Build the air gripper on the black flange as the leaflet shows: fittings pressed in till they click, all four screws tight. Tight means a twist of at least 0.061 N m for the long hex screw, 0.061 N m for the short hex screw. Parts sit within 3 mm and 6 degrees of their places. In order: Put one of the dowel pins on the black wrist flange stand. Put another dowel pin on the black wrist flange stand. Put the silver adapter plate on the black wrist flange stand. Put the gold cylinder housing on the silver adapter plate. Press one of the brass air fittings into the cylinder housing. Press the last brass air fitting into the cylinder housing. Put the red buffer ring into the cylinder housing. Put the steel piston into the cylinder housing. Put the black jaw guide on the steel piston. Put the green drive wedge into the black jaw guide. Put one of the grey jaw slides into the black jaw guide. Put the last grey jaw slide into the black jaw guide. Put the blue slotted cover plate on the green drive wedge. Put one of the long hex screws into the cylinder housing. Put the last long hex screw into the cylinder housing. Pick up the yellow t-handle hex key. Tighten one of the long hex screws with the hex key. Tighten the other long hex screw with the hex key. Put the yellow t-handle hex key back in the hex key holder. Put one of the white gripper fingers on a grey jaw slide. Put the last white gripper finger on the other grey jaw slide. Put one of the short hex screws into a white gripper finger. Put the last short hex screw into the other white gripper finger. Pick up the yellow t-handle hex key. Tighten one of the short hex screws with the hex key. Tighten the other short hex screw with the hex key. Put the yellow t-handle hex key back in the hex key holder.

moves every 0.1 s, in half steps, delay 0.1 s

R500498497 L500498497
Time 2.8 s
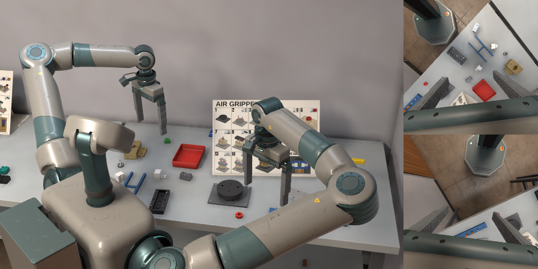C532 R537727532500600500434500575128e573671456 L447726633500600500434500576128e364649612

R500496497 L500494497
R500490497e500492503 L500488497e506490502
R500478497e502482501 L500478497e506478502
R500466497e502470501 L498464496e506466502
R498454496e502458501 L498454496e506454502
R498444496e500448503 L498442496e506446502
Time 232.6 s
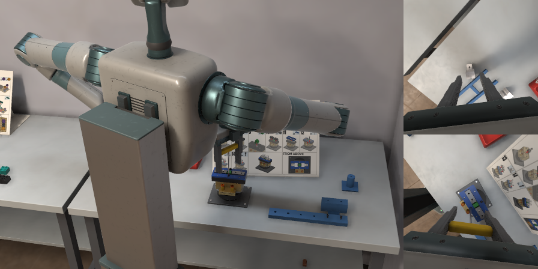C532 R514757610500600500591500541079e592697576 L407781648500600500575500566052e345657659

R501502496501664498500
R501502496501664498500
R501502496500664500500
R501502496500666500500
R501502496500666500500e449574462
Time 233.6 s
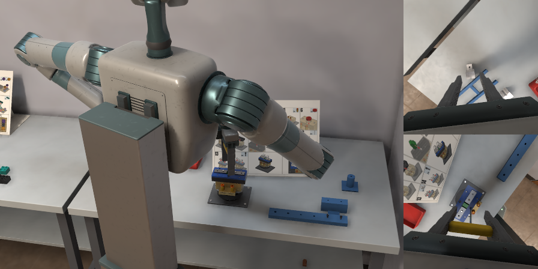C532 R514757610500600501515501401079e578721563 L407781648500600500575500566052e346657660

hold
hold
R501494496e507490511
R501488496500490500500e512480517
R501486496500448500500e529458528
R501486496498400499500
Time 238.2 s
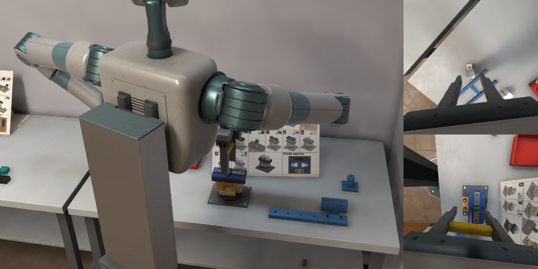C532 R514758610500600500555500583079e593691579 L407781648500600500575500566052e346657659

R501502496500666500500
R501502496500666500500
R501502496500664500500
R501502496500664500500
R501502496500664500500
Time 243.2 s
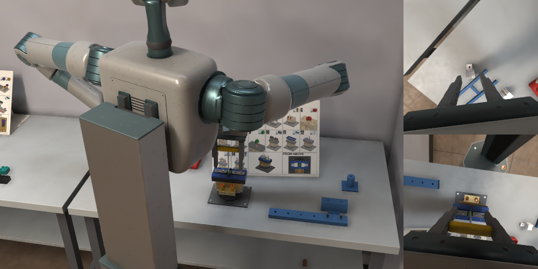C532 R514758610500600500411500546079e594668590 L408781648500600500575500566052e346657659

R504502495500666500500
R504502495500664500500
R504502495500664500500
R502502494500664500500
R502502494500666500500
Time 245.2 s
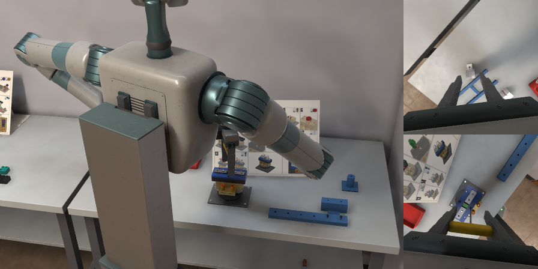C532 R514758610499600501515501401079e578722563 L407781648500600500575500566052e346657659

hold
hold
R501494496e503492510
R501488496498492499500e509482517
R501486496498450499500
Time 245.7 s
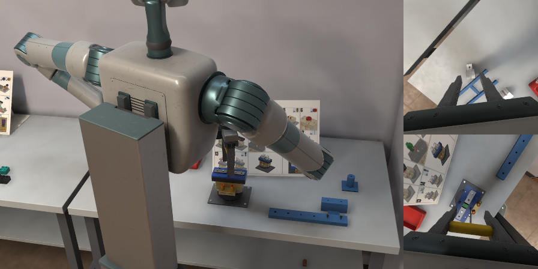C532 R514758610499600501514501401079e579721564 L407781648500600500575500566052e346657659

R501488496498402499500
R501492496500364500500
R500496497500346500500
R502498497500340500500
R502498497500338500500
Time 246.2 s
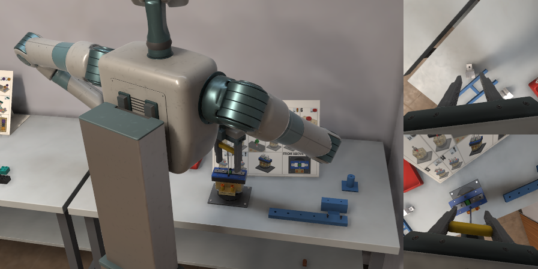C532 R514756610501600500583499444079e586708571 L408781648500600500575500566052e346657659

R502498497499336502500
R501498496499336502500
R501498496499336502500
R502498497499336502500
R502498497499336502500e518420535
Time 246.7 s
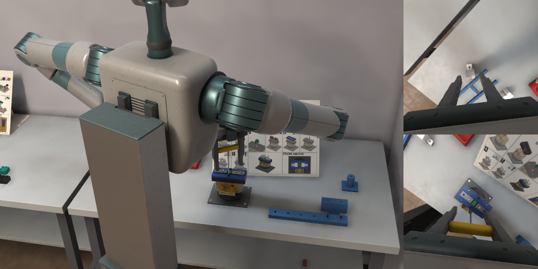C532 R514756610500600500586499550079e593694578 L407781648500600500575500566052e346657659

R501498498500336500500
R501498498500336500500
R501498498500336500500
R501498498500336500500
R501498498498336499500
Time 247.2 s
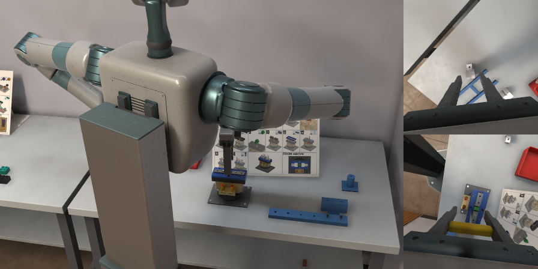C532 R514756610500600501492499600079e595679584 L407781648500600500575500566052e346657659

R500498497498336499500
R500498497498336499500e493426535
R501498498500336500500
R501498498500336500500
R500498497500336500500
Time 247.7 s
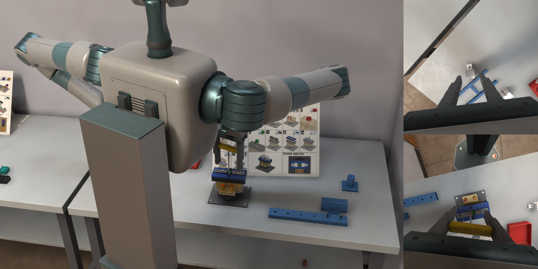C532 R514757610500600501407500536079e594665591 L407781648500600500575500566052e346657659

R500498497498336499500
R500498497498336499500
R498500499498344499500e474432533
R500504497500386500500
R500508497500442500500
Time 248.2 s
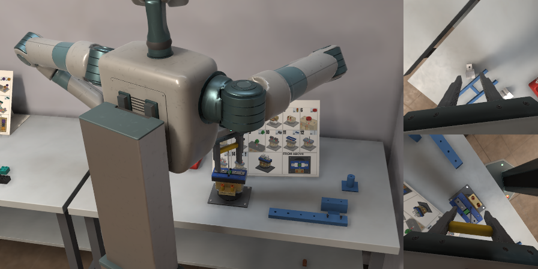C532 R514757610500600500423500436079e589653597 L407781648500600500575500566052e346657659

R501508496500522500500
R502506497500590500500
R502502497500634500500
R504500498500654500500
R502500497500662500500
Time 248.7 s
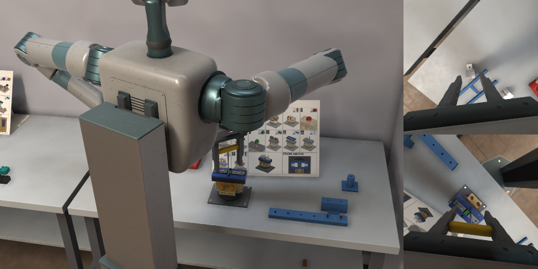C532 R514758610500600500402500480079e592660594 L407781648500600500575500566052e346657660

R502500497500664500500e514568470
R504500495500664500500
R504502495500664500500
R504502495500664500500
R504502495500666500500
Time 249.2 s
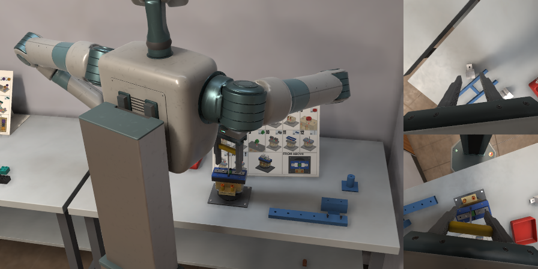C532 R514758610500600500448500586079e594674587 L407781648500600500575500566052e346657659

R502502494500666500500
R502502494500666500500
R502502494500664500500e492570468
R502500494500664500500
R501500496500664500500
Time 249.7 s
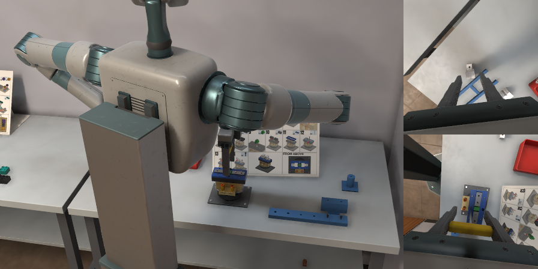C532 R514758610500600500545500589079e594688580 L407781648500600500575500566052e346657659

R501500496500664500500
R501500496500664500500
R501502496500664500500
R501502496500664500500
R500502497500666500500
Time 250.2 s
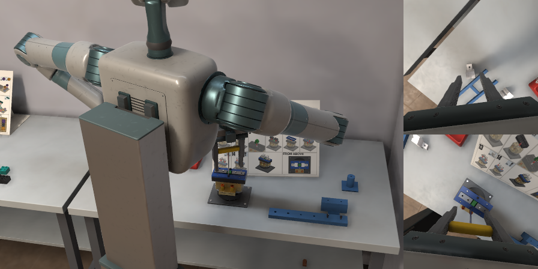C532 R514758610500600500600500499079e590703573 L407781648500600500575500566052e345657659

R500502497500666500500
R500502497500666500500
R500500497500664500500
R500500497500656500500e448570466
R501500498500614500500
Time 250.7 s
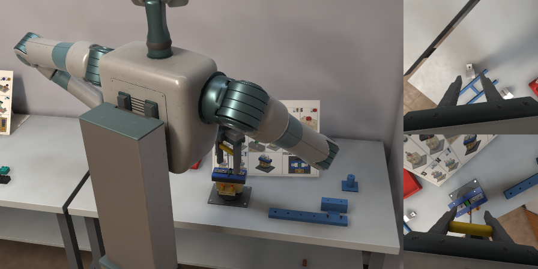C532 R514758610500600500543500410079e581718565 L407781648500600500575500566052e346657659

R502500497500568500500
hold
hold
hold
hold
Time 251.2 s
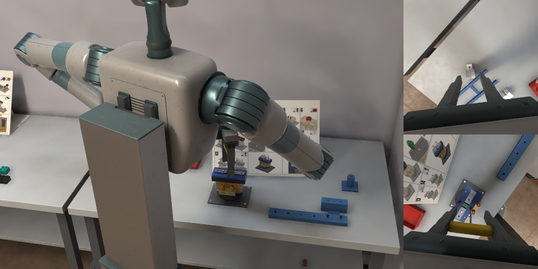C532 R514758610499600500516500401079e578722563 L407781648500600500575500566052e346657659

hold
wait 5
R501500496500486497500e514478514
R501496496500476497500e529458525
R501486496500476500500e534448532 L500506497
R504472498500482500500e533446536 L500516497
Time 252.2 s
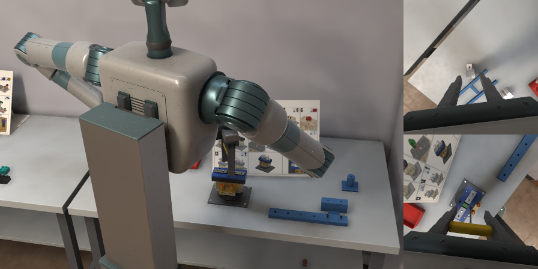C532 R514758610500600501522501403079e581717566 L407781648500600500575500566052e346657660

R518446499500482500500e552416544 L501532496
R540430501500476500500e577376545 L501544496e520528516
R577444505500470500500e609346520 L500544497
R613474508499466502500e617354478 L500534497
R638502509499464502500e611388437 L500520497
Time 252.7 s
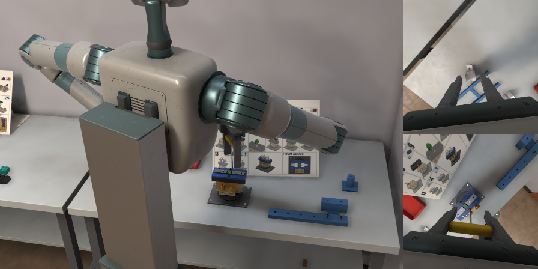C532 R521749611501600501538500407079e597695571 L407788648500600499575500566052e349662662

R648516510499464502500e595420415
R651522512500464500500e577446408
R651526512500464500500e562458412
R650528514500464500500e551472413
R650528514501462498500e542480418 L498500499500502500500
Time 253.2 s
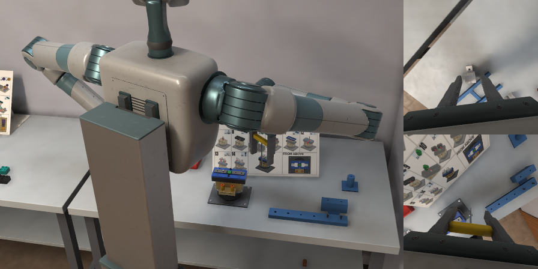C532 R550753614500600499559500420079e613683554 L408790647500600500575500566052e350662663

R651528512503462500500
R652528511503462500500 L501498498
R652528511501462498500
R651528512501462498500
R650530514501462498500
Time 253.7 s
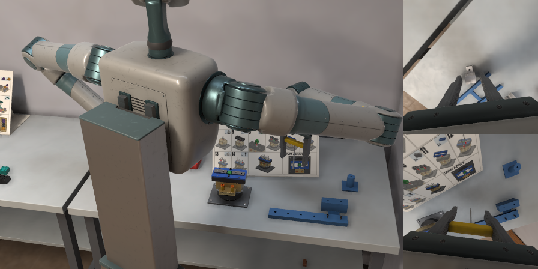C532 R582759617500600500580500440079e618679541 L407790648500600500575500566052e350662663

R651530512501462498500
R651530512501462498500
R651528512501464498500
R648528512501464498500
R644526512501464498500
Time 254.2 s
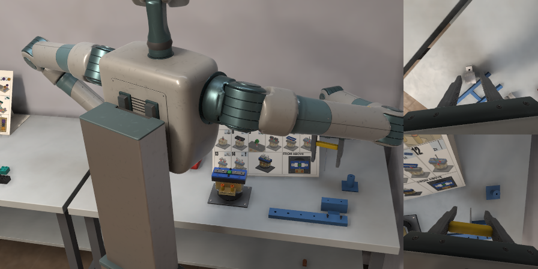C532 R612765620499600499592500461079e620677538 L408790648500600500575500566052e350662663

R619522510501470498500
R592516506501476498500 L500498497
R553508504
R527502501
hold
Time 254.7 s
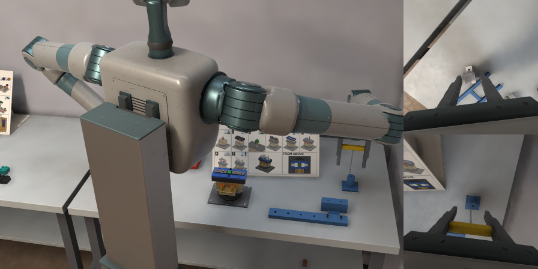C532 R629769622499600500597501475079e619677540 L408790648500600500575500566052e350662662

R501498498501498498500
hold
hold
R500498497
hold
hold
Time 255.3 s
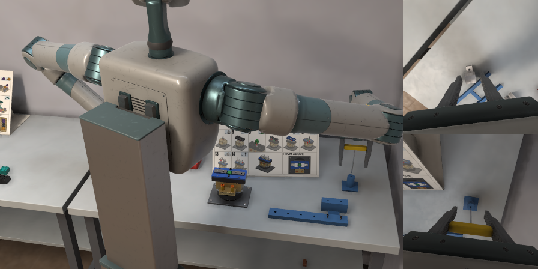C532 R630769622500600500597500477079e619677540 L407790648500600500575500566052e350662662

L498500499
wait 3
R500512497500500497500 L498498499500500500460
R500524497498500496500 L500498497500500500460
R500530497 L500498497500500500460
R498524499500500497500 L501498498500500500473
R500514497
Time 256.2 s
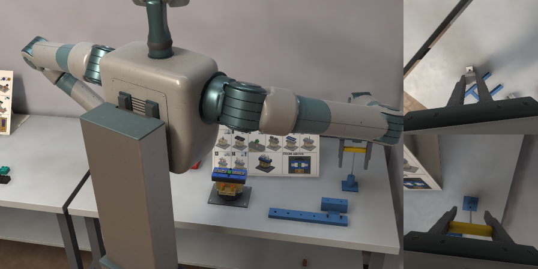C532 R630772622502600499597498477079e618679542 L407790648500600499575500566027e350662662

hold
R500502497
hold
hold
hold
R500516497
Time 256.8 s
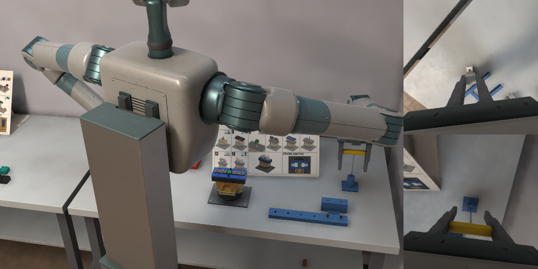C532 R630774622502600499597498477079e618680542 L407790648500600499575500566027e350662662

R500534497
R500550497
R501554498
R500542497
R500526497501500498521
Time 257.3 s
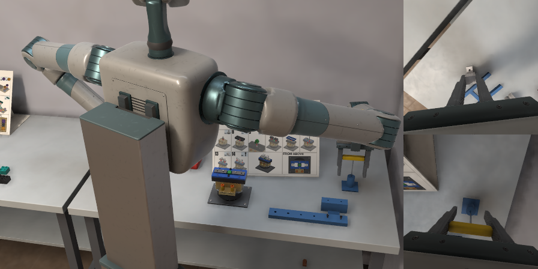C532 R630782622502600499597498477079e616684544 L407790648500600499575500566027e350662662

R500510497
hold
R500500497500500500500
R500498497
R498484499500500503500 L500494497
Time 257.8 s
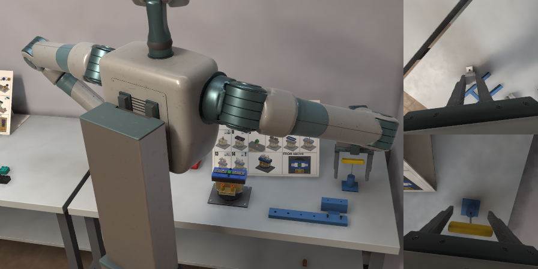C532 R630784622502600499597497477100e616685544 L407790648500600499575500566027e350662662

R498466499502500504500 L501484498500498500500
R500432497502500504500e517462491 L511456496500494500500
R500404497 L526428493500488500500
R500380497 L560420489502484501500
R496376492 L595426483502480501500
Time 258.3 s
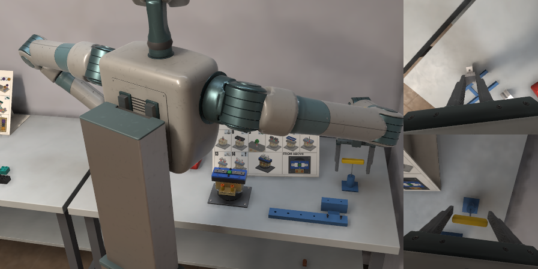C532 R630771622501600500597499477100e619678541 L411782647500600499572500569027e347659661

R481404470499496502500 L623442480500478500500
R462444442499490502500 L637454478500478500500
R443486414499486502500 L643462478500478500500e626556582
R434512397499484502460 L645464474500478500500e639554582
R428528387499484502460 L645464474500478500500e651550576
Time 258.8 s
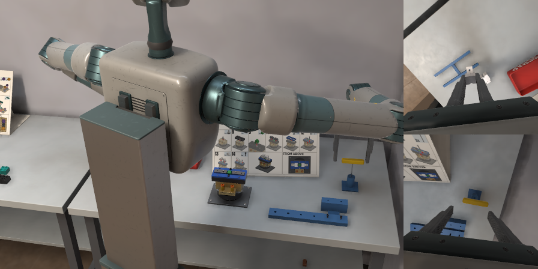C532 R621761609501600500599499484076e623672528 L440772643500600500559500580027e367669675

R424534386500484503460 L645464474500478500500e656548567
R424536386500484503467 L645464474500478500500e662544556
R423536388499484502500 L645466474501478498500e664538548
R426536388499484502500 L643464470501476498500
R426540391499484502500 L643466465501476498500
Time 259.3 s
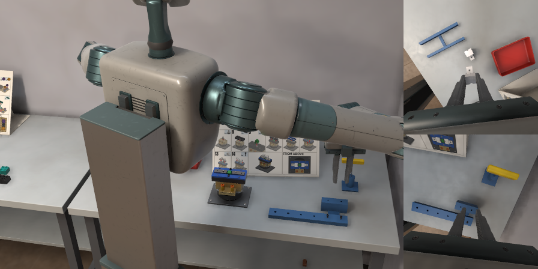C532 R608767590501600500600499494028e623673510 L466766639500600500548500588027e398677686

R433556401499486502500 L637464455500476500500
R444570420500486500500 L635464446500478500500
R462572447500488500500 L629464436500478500500
R478562470 L627466430501478498500e669522483
R490538487500494500500 L622466423500478497500
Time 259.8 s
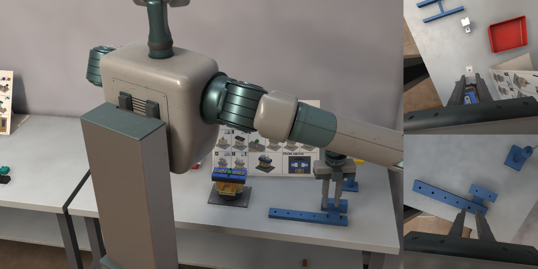C532 R598780575500600500600500502028e621677501 L492759628500600500533500594027e431683686

L615470422500478497500
L589486435498484499500
L559506455498490499500
R496498499 L530512475
L510510490
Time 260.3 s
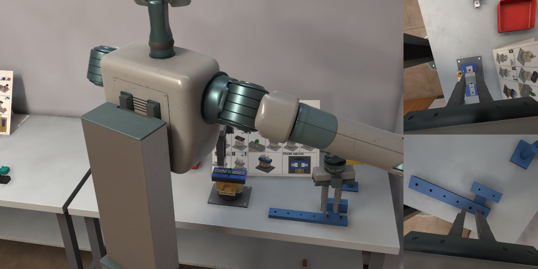C532 R598782574500600500600500504028e621678501 L510758617500600500523500597027e453688681

hold
hold
hold
hold
hold
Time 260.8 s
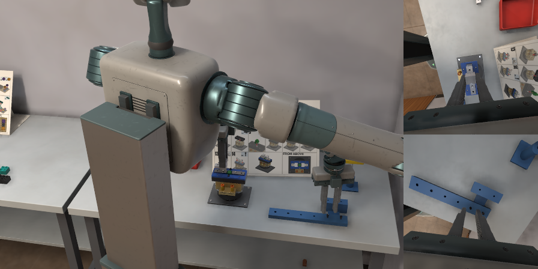C532 R598782574500600500600500504028e621678501 L510758617501600499523500597027e453688680

L496498499502498501500
R494496501 L494498501
L494498501
L494498501500500500500
hold
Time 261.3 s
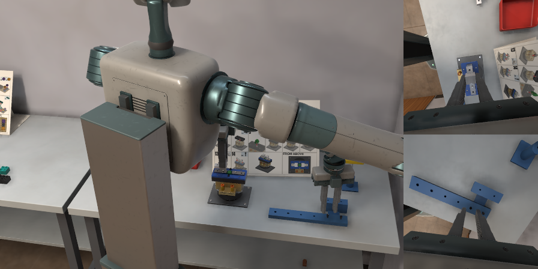C532 R598782574500600500600500504028e621678501 L510758617500600500522500598027e454688680

R497498500
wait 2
L497508500500502500500
L496518499
L496522499
L496520499
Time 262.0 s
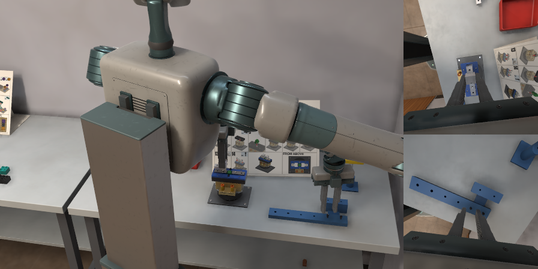C532 R598782575500600500600500504028e621678501 L510760617500600500523500597027e453689680

hold
L498506499
hold
hold
hold
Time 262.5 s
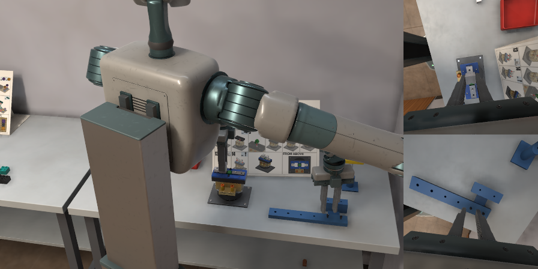C532 R598782575500600500600500504028e621678501 L510762617500600500523500597027e453690679

hold
L496498499500500500515
hold
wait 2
L497486500
L497466500
